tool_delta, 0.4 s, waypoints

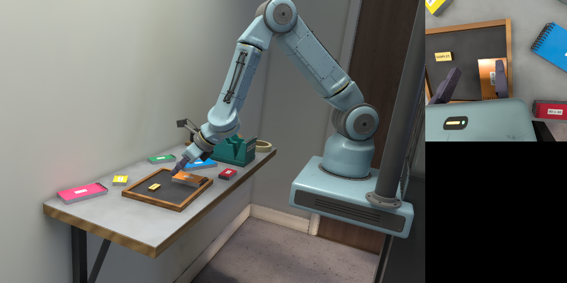R -58 372 1010, -57 80 19, 28 -2 96, 68. Camera 1229, 2 28 96, 100 -9 0

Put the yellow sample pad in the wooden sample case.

R616438597530517468500
